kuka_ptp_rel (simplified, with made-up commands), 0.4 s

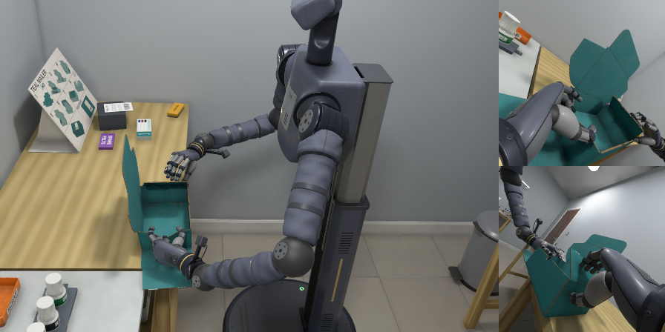R joints -6 29 -18 97 124 -45 -101, 434 -87 893, 36 72 -59, 26 53 80, 57, tips 15 11 125, 21 83 125, 4 83 125, -12 83 122, -27 82 111. L joints 23 52 -72 83 32 38 97, 467 143 878, 5 -99 -10, -100 -5 -8, 39, tips 21 -11 122, 15 -86 125, 6 -44 74, -10 -40 66, -21 -39 60. Torso joints 773. Base. Camera 396 1326 1880, -11 -83 -54, -99 9 7

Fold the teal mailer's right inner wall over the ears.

R: PTP_REL {A1 14.85, A2 3.37, A3 -10.22, A4 -8.16, A5 -3.65, A6 -9.88, A7 6.94}
L: PTP_REL {A1 -0.04, A2 0.09, A3 0.06, A4 0.24, A5 0.06, A6 -0.15, A7 -0.08}
L: GRIP(51.0)
L: SET_thumb({thumb_x 1.0, thumb_y 0.4, thumb_z 0.6})
